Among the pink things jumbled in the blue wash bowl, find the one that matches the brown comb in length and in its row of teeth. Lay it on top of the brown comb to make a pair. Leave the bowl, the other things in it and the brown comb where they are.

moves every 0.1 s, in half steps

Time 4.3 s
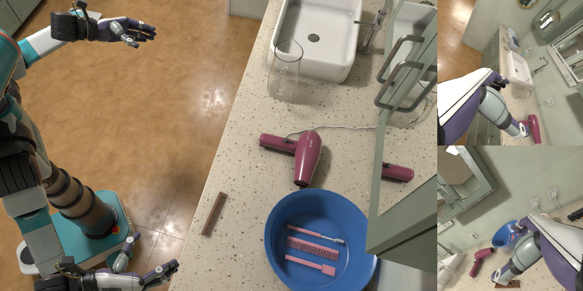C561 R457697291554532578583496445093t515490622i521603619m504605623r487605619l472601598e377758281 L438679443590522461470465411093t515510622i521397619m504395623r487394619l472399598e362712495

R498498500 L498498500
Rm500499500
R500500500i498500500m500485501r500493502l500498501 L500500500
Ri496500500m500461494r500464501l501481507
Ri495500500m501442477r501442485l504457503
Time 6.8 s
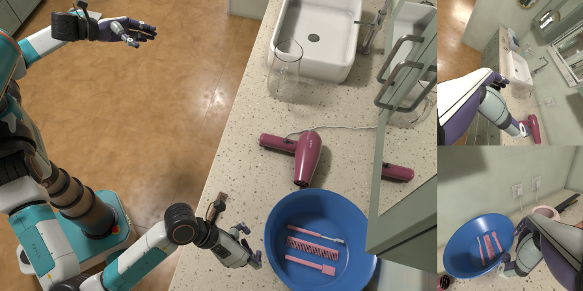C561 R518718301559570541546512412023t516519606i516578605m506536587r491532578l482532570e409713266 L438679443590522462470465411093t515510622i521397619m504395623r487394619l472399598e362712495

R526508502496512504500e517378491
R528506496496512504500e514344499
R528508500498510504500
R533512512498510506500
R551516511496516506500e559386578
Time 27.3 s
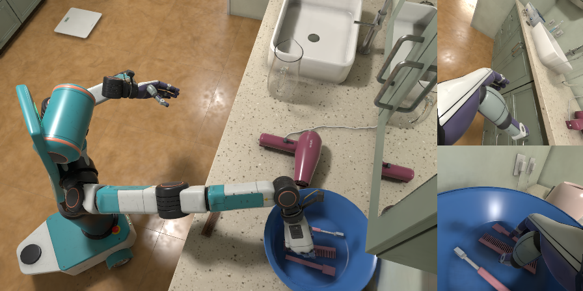C561 R563760307544590499497500400033t514514626i515586623m506537587r491531578l481532570e461730333 L446760448587529460475457413093t515510622i521397619m504395623r487394619l472399598e384796496

Rt501478497i501515497
Rt500488498i500507498
Rt500493498
Rt500498499i500501500
Rt500504499i500496501
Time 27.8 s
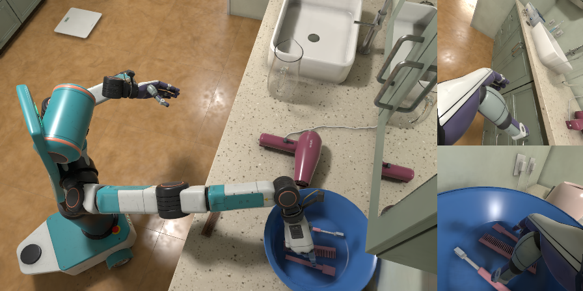C561 R563760307544590499497500400064t515491622i516603619m506537586r491531578l481532570e461730333 L447760448587529460475457413093t515510622i521397619m504395623r487394619l472399598e384796496

Rt500508499i500493502
Rt500510500i500490503
R500500500t500510500
R500500498t500510495i499493499
Rt500511489i499492492
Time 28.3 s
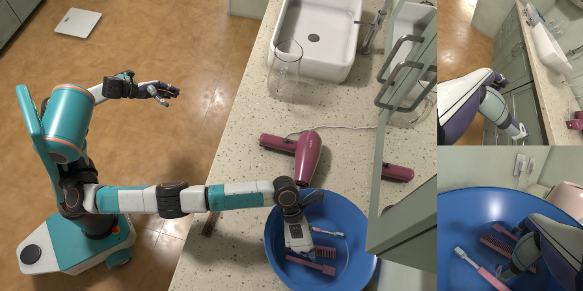C561 R563760307544590499497500400045t515504621i515591622m506537586r491531578l481532570e461731334 L446760448587529460475457413093t515510622i521397619m504395623r487394619l472399598e383796496

R498498498t500509488i500490487
Rt501508489i502490485
R498498502t501506494i502490490
Rt501506496i501496495
R500498500t500505497i500497498
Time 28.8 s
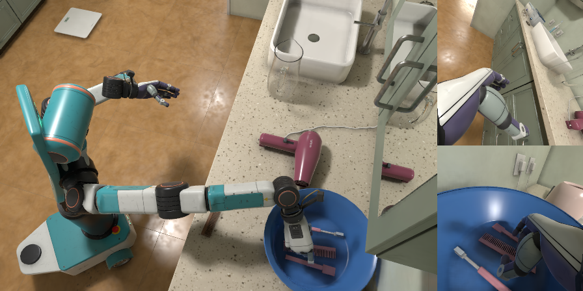C561 R563760307544590499497500400025t516517607i517577606m506537586r491531578l481532570e461730333 L446760448587529460475457413093t515510622i521397619m504395623r487394619l472399598e384796496

Rt500507498i500496498m501499500r500500499l501500500
Rt500501500i500499500
Rt500502500i500498500
Rt500499500i500500501l500500501
hold
R498506500500498502500
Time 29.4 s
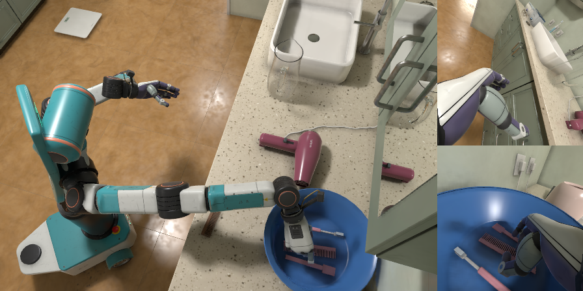C561 R563760307544590499497500400019t516521605i517575605m507536586r491531578l482532570e461731333 L446760448587529460475457413093t515510622i521397619m504395623r487394619l472399598e384796496

R498514500500496502500
R498526496498494504500
R498536496499492508500
R502536498
R504528498
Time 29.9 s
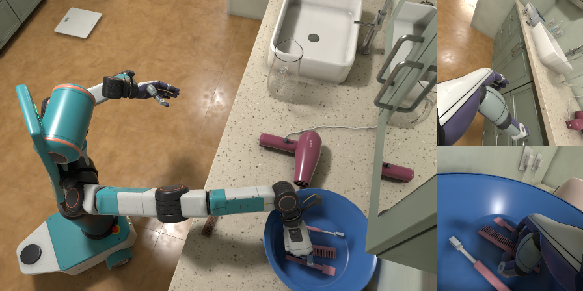C561 R563768307540592500503499400020t516521605i517575605m507536586r491531578l481532570e460731331 L446760448587529460475457413093t515510622i521397619m504395623r487394619l472399598e383796496

R502518498
R500512498
R500506500
R500504500500500502500
Ri500501500
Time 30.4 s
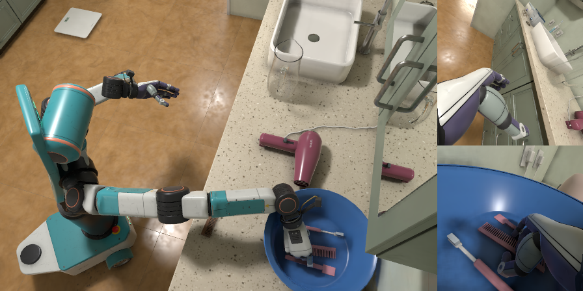C561 R563771307539592500502499400020t517521605i517575605m507536586r491531578l481532570e461733331 L446760448587529460475457413093t515510622i521397619m504395623r487394619l472399598e383796496

hold
Rt500501500i500499500
Rt500504499i500495500
hold
Rt500504499i500495500
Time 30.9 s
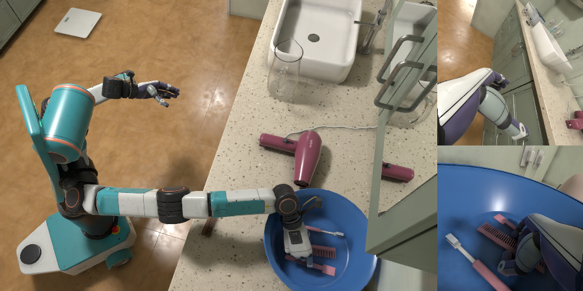C561 R563771306539592500502499400015t517524604i517572605m507536586r491531578l481532570e461733331 L446760447587529460475457413093t515510622i521397619m504395623r487394619l472399598e384796495

Rt501503500i501495500
Rt501503500
Rt500499500i500500501
Rt500501499i500498499m500500499r500499498l501500499
R500502500t499502499i500497499m500498496r500499496l502499496
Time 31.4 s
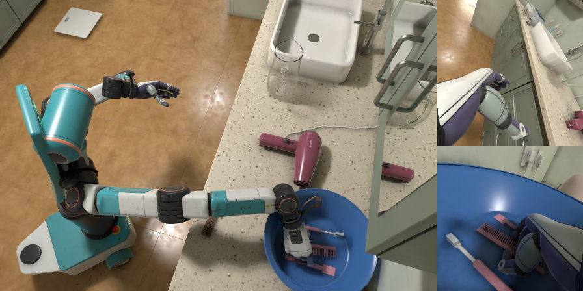C561 R563771307539592500502499400013t517525604i518569605m507536586r491531577l482532570e461733331 L446760448587529460475457413093t515510622i521397619m504395623r487394619l472399598e384796496

R500498500t500504499i500495499
R500492500t500504499m500498496r500499496l502499496
R498486500t500503499i500497499m500498496r500499496l502500496
R496482500m500499496r500499496l501500497
R496480500i500498499r500499496
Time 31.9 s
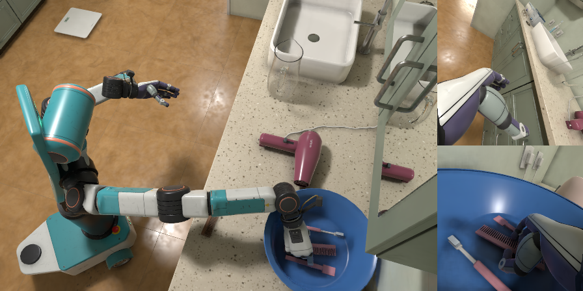C561 R563768307539592500502499400008t517527604i518567605m507533579r492530572l483531563e461732331 L446760448587529460475457413093t515510622i521397619m504395623r487394619l472399598e384796496

R496480502r500500497
R496480502i500497499
R496480500
R496486500
hold
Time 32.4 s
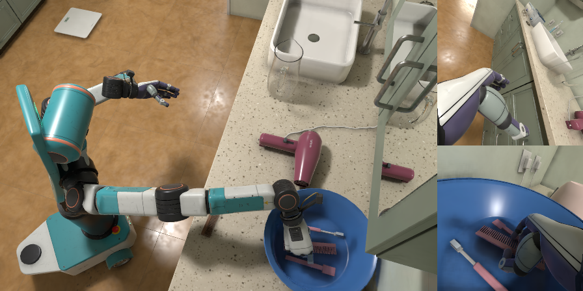C561 R562764307539592500502499400008t517527604i518567605m507533579r492530571l483531563e460731332 L446760448587529460475457413093t515510622i521397619m504395623r487394619l472399598e384796496

hold
R496490500
R492474502
R484452503
R478434505
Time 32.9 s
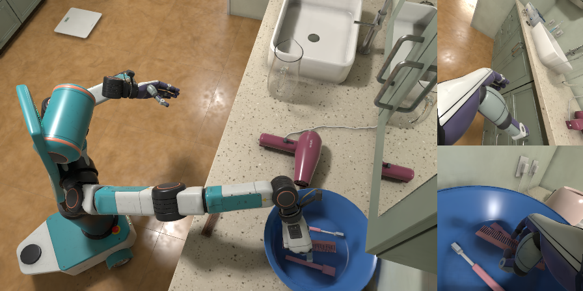C561 R560757307539592500502499400008t517527604i518567605m507533579r492530571l483531563e459727331 L446760448587529460475457413093t515510622i521397619m504395623r487394619l472399598e384796496

R472420508500496500500
R468416508498492498500e468450476
R462424508496484496500e452446443
R457434513494476492500e439448420
R449444517491472489500e426454410
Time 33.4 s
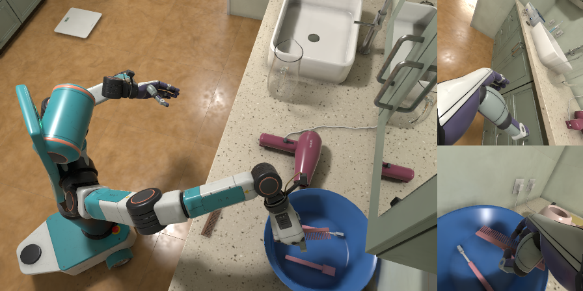C561 R550736311543590502517495402008t517527604i518567605m507533579r492530571l483531563e448714320 L446760448587529460475457413093t515510622i521397619m504395623r487394619l472399598e383796496

R439456522489472485500e420464409
R433472524487472483500t500502499i501496499
R432486526485472481500t500503499i501495498m500500498r500500497 L498498498
R432496528485472481500m500500497l501500499
R430502528485472483500t500504499i501494498m500500497r500500496l501500498 L500500500
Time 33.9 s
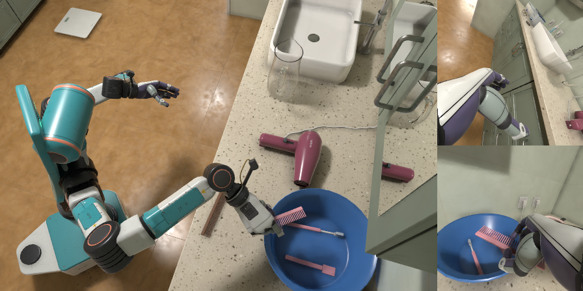C561 R532731318558581504540476412008t518527604i518567605m507533576r492530570l483531562e427710295 L446760448587529460475457413093t515510622i521397619m504395623r487394619l472399598e383796496

R428502529483474485500m500500497 L500498500
R424502531481472487500m500500497r500500496l501500499
R420504533481470491500t500504498
R418502533484470497500
R416500535486468503500e455532459
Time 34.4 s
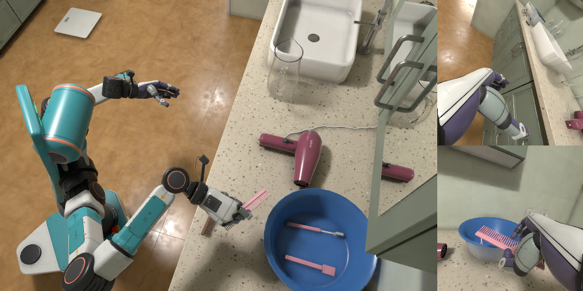C561 R510730327565576509559458431008t518527605i518567605m507533573r492529567l483530559e413719279 L446760448587529460475457413093t515510622i521397619m504395623r487394619l472399598e383796496

R416500535489466509500e456528465
R418502531491466517500
R424506529493468520500
R434524526495470522500
R447544521497470522500
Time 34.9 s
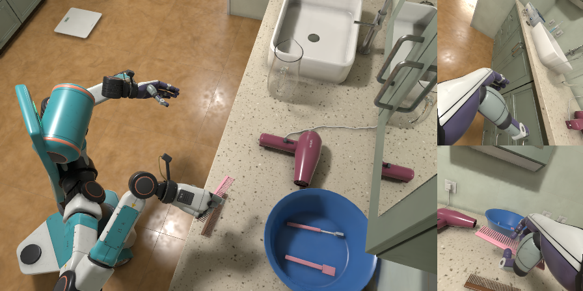C561 R489734336548585521582464456008t518527605i518567605m507533573r492529567l483530559e404728270 L446760448587529460475457413093t515510622i521397619m504395623r487394619l472399598e383796496

R471566512501470522500
R492582502503474520500e489550481
R508584498503484516500
R514574493503496512500
R512558493502500508500
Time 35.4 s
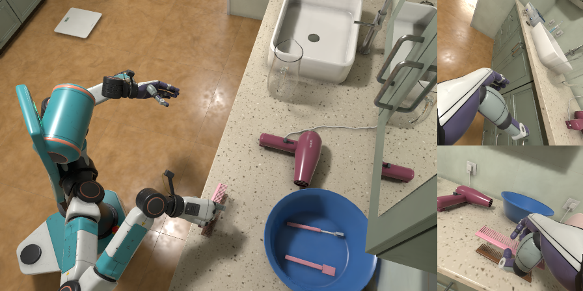C561 R488756336531590530592478469008t518527605i518567605m507533573r492529567l483530559e401739266 L446760448587529460475457413093t515510622i521397619m504395623r487394619l472399598e383796496

R506536496t499503498i500496498
R502516498t499502498m500500501r499500499
Rt500502499m500500503r499500500l500501503
R500500500m500500504r499500501
Rr500500502l500501503
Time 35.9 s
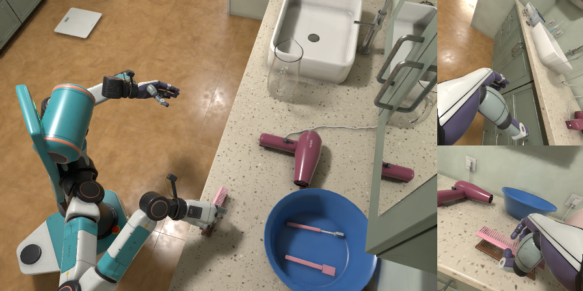C561 R489759336531590530593479468008t518527604i518567605m507533576r492530569l482531561e400739265 L446760448587529460475457413093t515510622i521397619m504395623r487394619l472399598e383796496

Rl501500503
R500504498502500502500
R500514498502500506500
R502524498505502512500
R504530498507502518500
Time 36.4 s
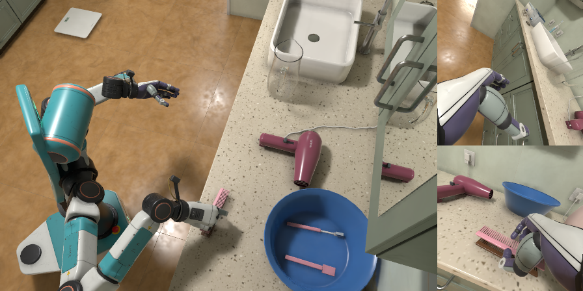C561 R489764336525591533593486467008t518527604i518567605m507533577r492530570l483531563e401739265 L446760448587529460475457413093t515510622i521397619m504395623r487394619l472399598e383796496

R502530498507502518500
R500528498505500514500
R500520500
R500514500500500502500
R500508500
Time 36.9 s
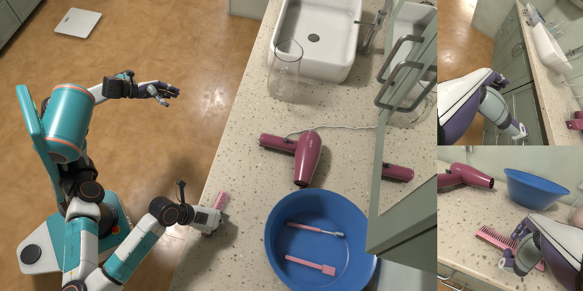C561 R489770336517592535594495467008t518527604i518567605m507533577r492530570l483531563e402740266 L446760448587529460475457413093t515510622i521397619m504395623r487394619l472399598e383796496

hold
R498500500
hold
Rt499502499m500501501
Rt499501499i500498499m500500501r500500499
Rt500499500i500501500m500500499r500500501l501500500
Rm500500499r499500500l499500500
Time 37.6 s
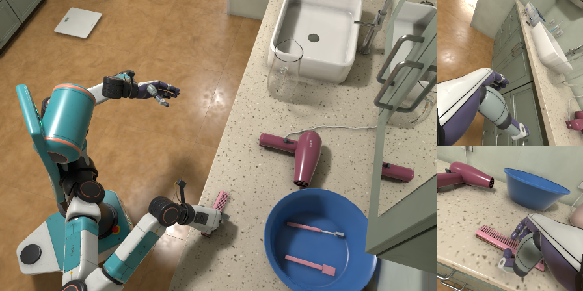C561 R489770335517592535594495467008t518527604i518567605m507533578r492530571l483531563e402740265 L446760448587529460475457413093t515510622i521397619m504395623r487394619l472399598e383796496

Ri500501500r500500499l499500500
R500500500t500498500i500502500r500500499l500501500 L500500500
R500500502t500497500i500503500l501500500 L500500502
Rt499495501i499507500m500500502r500500501l501500501
Rt499494501i499508500m500501506r500501503l500501502
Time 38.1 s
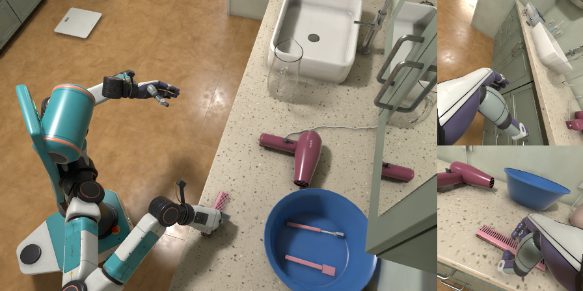C561 R489770336517592535594495467015t517523605i517572605m507533577r492530571l482531563e402740265 L446760448587529460475457413093t515510622i521397619m504395623r487394619l472399598e383796496

R500498498t499496501i499506500m499502508r500500504l500502504 L498498498
Rm499502507r499500504l500501504
Rm499502505r499501504l500501505
Rl500500504
R498490498i500499500r500501502l500500504
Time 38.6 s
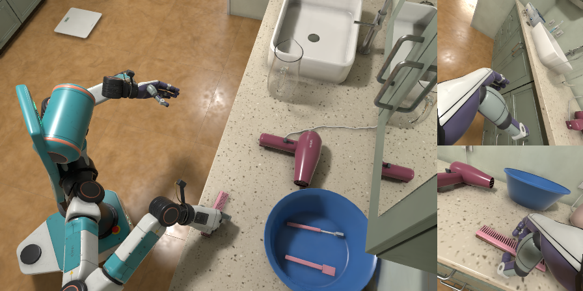C561 R489770336517592535594495467022t517520606i517577605m506536586r491531577l482532569e402740266 L446760448587529460475457413093t515510622i521397619m504395623r487394619l472399598e383796496

R496476500l500500502
R490460503498500492500
R482444507493500480500
R472434508490500473500
R469432510490500469500e478496497
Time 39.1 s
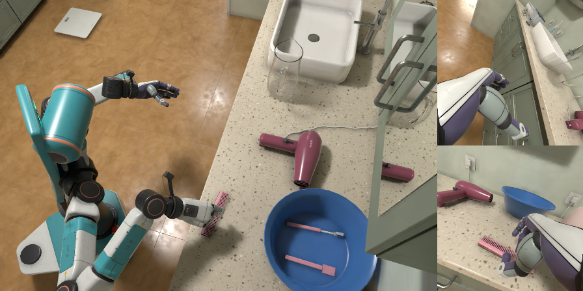C561 R485756337532590530592478467021t517520606i517576605m506536586r491531578l482532570e399738265 L446760448587529460475457413093t515510622i521397619m504395623r487394619l472399598e384796496

R469436510490500469500
R471442510490500473500
R477452509493500480500
R484466507495500488500
R492482502498500494500
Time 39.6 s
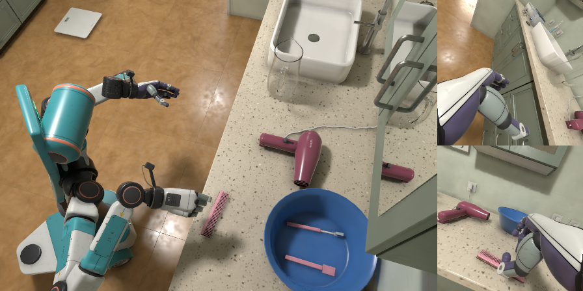C561 R480743339549584524586458469021t517520606i517576605m506536586r491531578l482532570e396737265 L446760448587529460475457413093t515510622i521397619m504395623r487394619l472399598e383796496

hold
hold
hold
hold
hold
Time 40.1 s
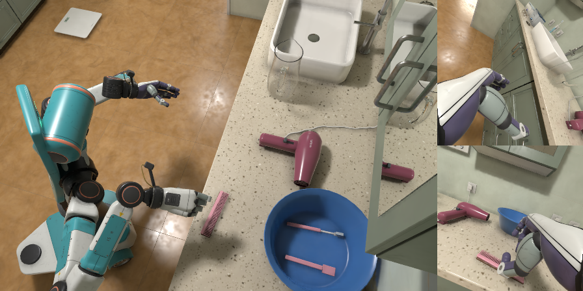C561 R480743339550583524585458469021t517520606i517576605m506536586r491531578l482532570e395737265 L446760448587529460475457413093t515510622i521397619m504395623r487394619l472399598e383796496

hold
hold
hold
hold
hold
hold
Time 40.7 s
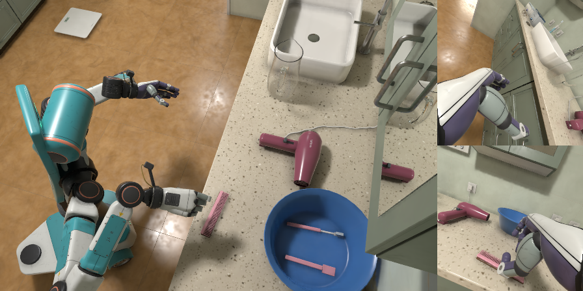C561 R480743339550583524585458469021t517520606i517576605m506536586r491531578l482532570e395737265 L446760448587529460475457413093t515510622i521397619m504395623r487394619l472399598e383796496

hold
R500498500
hold
